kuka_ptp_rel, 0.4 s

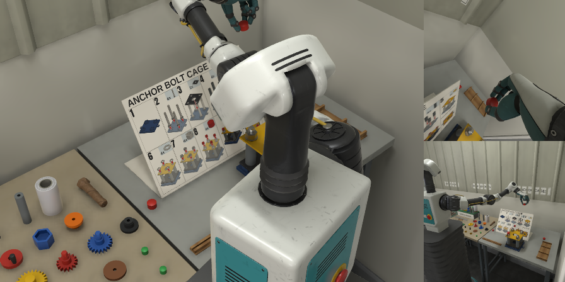R joints 76 26 27 -40 -88 55, 543 -627 414, -18 -18 -97, 6 -98 18, 20, tips 17 28 126, 19 63 125, 1 62 124, -10 41 66, -21 39 60. Torso joints 454. Base. Camera -320 505 1237, 49 -57 -66, -77 -64 -2

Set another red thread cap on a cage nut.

PTP_REL {A1 -5.97, A2 0.61, A3 9.46, A4 3.52, A5 -2.59, A6 -2.80}
GRIP(5.1)
